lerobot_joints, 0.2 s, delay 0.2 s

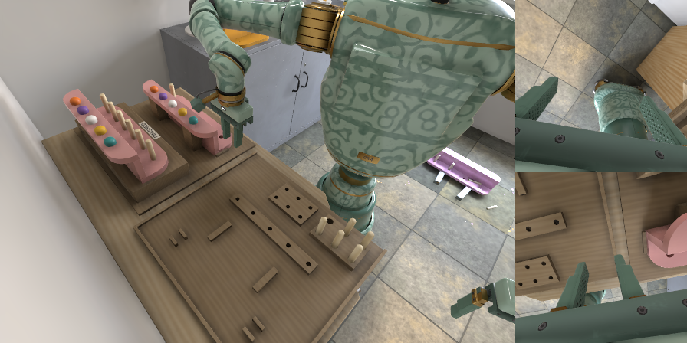R joints 113 88 -112 136 120 -105 102, 309 -360 161, 0 -1 -100, -37 -93 1, 36. L joints 76 49 -74 95 114 -112 81, 498 278 111, 0 0 -100, 0 -100 0, 110. Torso joints 368. Base. Camera 797 -83 638, -63 -25 -74, -42 91 5
{"right_j1.pos": 112.6, "right_j2.pos": 87.9, "right_j3.pos": -111.7, "right_j4.pos": 135.8, "right_j5.pos": 119.9, "right_j6.pos": -104.7, "right_j7.pos": 102.4, "right_grip.pos": 33, "left_j1.pos": 75.6, "left_j2.pos": 48.7, "left_j3.pos": -74.1, "left_j4.pos": 94.8, "left_j5.pos": 113.5, "left_j6.pos": -111.9, "left_j7.pos": 80.6, "left_grip.pos": 100, "t1.pos": 368.1, "forward.pos": 0.0, "left.pos": 0.0, "turn_left.pos": 0.0}

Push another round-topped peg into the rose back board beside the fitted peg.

{"right_j1.pos": 112.9, "right_j2.pos": 64.9, "right_j3.pos": -114.0, "right_j4.pos": 134.7, "right_j5.pos": 117.7, "right_j6.pos": -94.4, "right_j7.pos": 118.2, "right_grip.pos": 33, "left_j1.pos": 75.5, "left_j2.pos": 48.8, "left_j3.pos": -74.1, "left_j4.pos": 94.8, "left_j5.pos": 113.5, "left_j6.pos": -111.8, "left_j7.pos": 80.5, "left_grip.pos": 100, "t1.pos": 368.4, "forward.pos": 0.0, "left.pos": 0.0, "turn_left.pos": 0.0}
